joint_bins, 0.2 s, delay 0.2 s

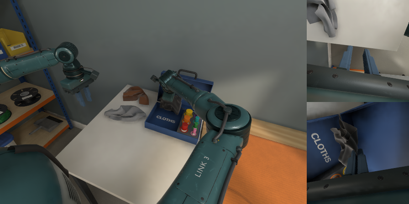R joints 99 21 -109 68 72 -55 -32, 696 -130 141, 62 -1 -79, 79 -1 62, 2. L joints 87 47 -73 105 95 -101 -37, 444 191 185, 0 -9 -100, -99 11 -1, 26. Torso joints 363. Base. Camera 78 -235 605, 73 24 -64, 35 -93 5

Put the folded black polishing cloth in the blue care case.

126 131 126 136 121 129 136 0 128 128 128 128 128 128 128 60 128 128 128 128
